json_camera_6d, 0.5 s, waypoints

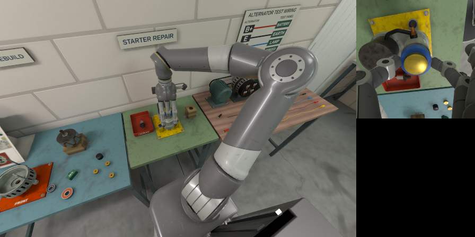R -58 -50 749, 0 64 77, 15 76 -64, 50, tips 0 -37 175, 30 94 177, 0 36 177, -30 95 177. Camera 722, 0 -64 -76
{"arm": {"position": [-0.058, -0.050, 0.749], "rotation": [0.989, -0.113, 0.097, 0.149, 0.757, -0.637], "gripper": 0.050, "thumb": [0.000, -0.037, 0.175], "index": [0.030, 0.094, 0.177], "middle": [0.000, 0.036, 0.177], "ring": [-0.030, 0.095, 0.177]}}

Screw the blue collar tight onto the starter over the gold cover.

{"arm": {"position": [-0.058, -0.049, 0.750], "rotation": [0.999, 0.030, -0.024, -0.038, 0.765, -0.643], "gripper": 0.035, "thumb": [0.000, -0.008, 0.166], "index": [0.030, 0.094, 0.177], "middle": [0.000, -0.007, 0.161], "ring": [-0.030, 0.094, 0.177]}}
